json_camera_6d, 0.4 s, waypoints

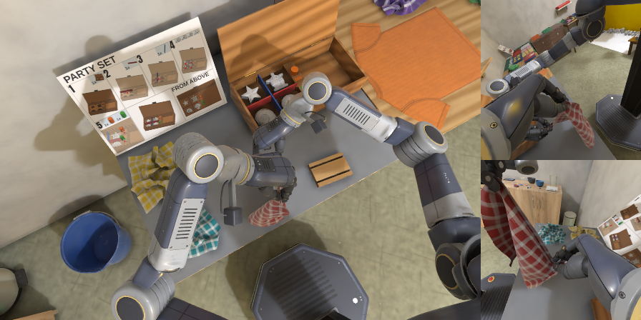R 76 12 819, 3 75 66, -98 15 -13, 0, tips 19 41 124, 26 54 126, 7 51 125, -10 42 59, -22 41 53. L 86 76 645, 22 50 84, -95 31 6, 0, tips 15 -41 125, 24 -51 126, 7 -51 127, -10 -43 56, -22 -42 51. Base. Camera 946, -1 -32 -95
{"right": {"position": [0.076, 0.012, 0.819], "rotation": [0.191, 0.640, -0.744, -0.981, 0.146, -0.126], "gripper": 0.000, "thumb": [0.019, 0.041, 0.124], "index": [0.026, 0.054, 0.126], "middle": [0.007, 0.051, 0.125], "ring": [-0.010, 0.042, 0.059], "little": [-0.022, 0.041, 0.053]}, "left": {"position": [0.086, 0.076, 0.645], "rotation": [0.235, 0.805, -0.545, -0.947, 0.315, 0.056], "gripper": 0.000, "thumb": [0.015, -0.041, 0.125], "index": [0.024, -0.051, 0.126], "middle": [0.007, -0.051, 0.127], "ring": [-0.010, -0.043, 0.056], "little": [-0.022, -0.042, 0.051]}, "base": [0.000, 0.000, 0.000]}

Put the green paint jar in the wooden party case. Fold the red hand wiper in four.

{"right": {"position": [0.092, -0.002, 0.840], "rotation": [0.085, 0.518, -0.851, -0.996, 0.039, -0.076], "gripper": 0.024, "thumb": [0.014, 0.028, 0.124], "index": [0.023, 0.065, 0.125], "middle": [0.006, 0.065, 0.125], "ring": [-0.010, 0.040, 0.065], "little": [-0.021, 0.039, 0.059]}, "left": {"position": [0.087, 0.076, 0.644], "rotation": [0.236, 0.805, -0.544, -0.948, 0.315, 0.055], "gripper": 0.000, "thumb": [0.017, -0.059, 0.119], "index": [0.021, -0.041, 0.123], "middle": [0.005, -0.041, 0.122], "ring": [-0.010, -0.043, 0.056], "little": [-0.021, -0.042, 0.051]}, "base": [0.000, 0.000, 0.000]}
